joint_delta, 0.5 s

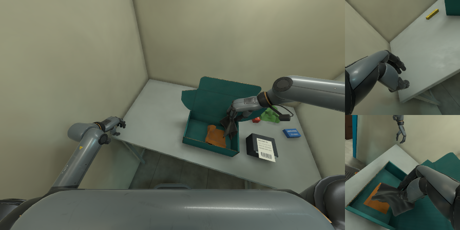R joints 78 106 -94 125 130 -42 -61, 435 -297 218, 0 0 -100, 30 95 0, 0, tips 16 36 124, 24 52 125, 6 52 124, -14 43 56. L joints -23 33 -4 128 31 -56 0, 442 303 92, 9 -3 -100, -95 28 -9, 30, tips 17 -24 124, 26 -70 124, 6 -70 124, -15 -70 121. Torso joints 759. Base. Head 0 54. Camera 123 0 684, 58 0 -81, 0 -100 0

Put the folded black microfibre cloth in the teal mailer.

R454493480451537511402500t502518493i499490496m500493496r500499500 L500500500500500500500501t500499500i500501500m500500500r500501500
